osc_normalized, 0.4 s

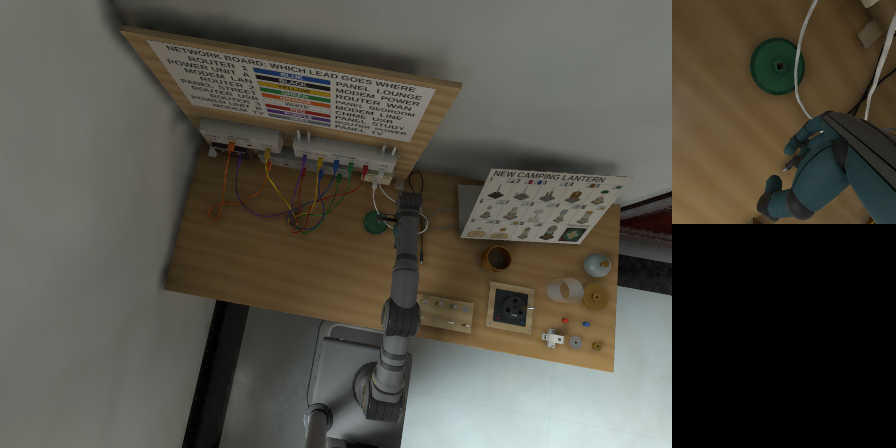R 502 12 106, -81 -6 -59, 59 -9 -80, 17, tips 14 19 91, 14 60 91, 5 37 62. Base. Camera 292 184 1356, 19 2 -98, 18 -98 1

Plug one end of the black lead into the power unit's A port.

[0.019, -0.353, -0.005, -0.817, -0.097, -0.711, 0.58, 0.000, 0.000, 0.000, 0.000, 0.000, 0.000, 0.000, 0.000, 0.000, 0.000, 0.000, 0.000]
